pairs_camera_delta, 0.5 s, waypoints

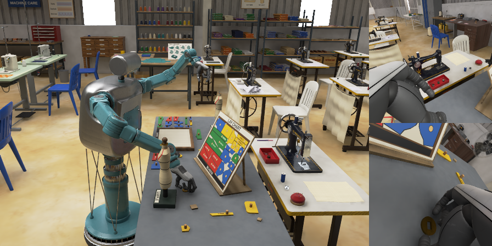R 5 339 1625, -1 94 33, 79 21 -57, 27, tips 16 18 107, 16 75 107, 6 44 74. L 123 -281 2149, -8 96 -26, -99 -6 12, 19, tips 15 -23 124, 16 -71 125, 7 -43 74. Base. Camera 854, 1 -94 -33

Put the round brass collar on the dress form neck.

R: position x=+0 y=+1 z=+0 grip=-7 thumb thumb_x=+1 thumb_y=+5 thumb_z=-1 index index_x=+1 index_y=-5 index_z=+0 middle middle_x=+0 middle_y=+0 middle_z=+0 | L: position x=+0 y=+0 z=+0 grip=+1 thumb thumb_x=+0 thumb_y=+0 thumb_z=+0 index index_x=+0 index_y=+1 index_z=+0 middle middle_x=+0 middle_y=+0 middle_z=+0 | base forward=+0 left=+0 turn_left=+0.0
